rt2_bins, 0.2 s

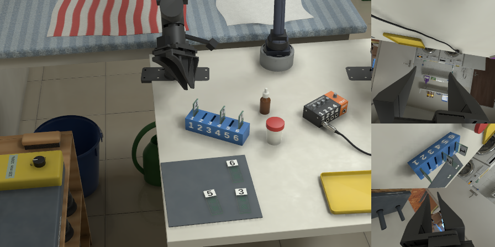R 284 -253 121, 72 8 -69, 40 77 50, 19. L 351 294 117, 89 -3 -45, 4 100 0, 75. Camera 1563 -203 1031, -78 -4 -63, -3 100 -2

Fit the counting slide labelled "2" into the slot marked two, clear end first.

0 132 142 129 111 156 128 189 128 128 128 128 128 128 0
